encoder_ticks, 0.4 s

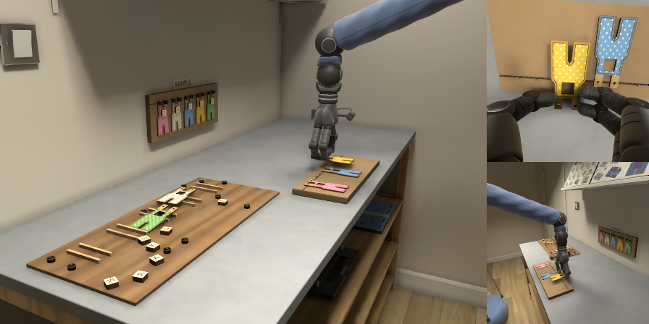R joints 96 60 -123 74 -64 10 11, 769 -700 37, 0 0 -100, -7 100 0, 36, tips 0 -31 159, 15 27 160, -15 27 160. Torso joints 764. Base. Camera 283 590 418, 50 -82 -28, -85 -52 1
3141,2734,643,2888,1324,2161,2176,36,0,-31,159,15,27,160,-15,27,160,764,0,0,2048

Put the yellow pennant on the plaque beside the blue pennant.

3142,2749,647,2903,1324,2160,2174,21,0,-26,157,15,24,159,-15,24,160,764,0,0,2048
